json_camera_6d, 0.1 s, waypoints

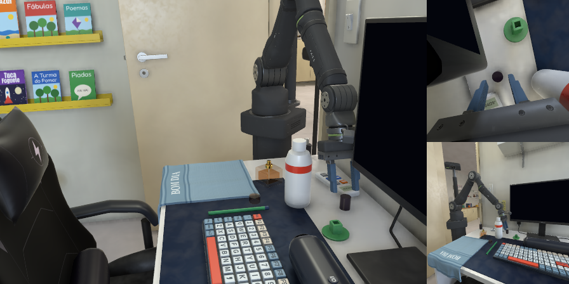R 334 114 849, 8 100 3, -99 8 -7, 46. Camera 464, -5 -94 -33
{"arm": {"position": [0.334, 0.114, 0.849], "rotation": [0.070, 0.024, -0.997, -0.995, 0.079, -0.067], "gripper": 0.046}}

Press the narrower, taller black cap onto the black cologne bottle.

{"arm": {"position": [0.334, 0.114, 0.848], "rotation": [0.070, 0.021, -0.997, -0.994, 0.080, -0.068], "gripper": 0.046}}
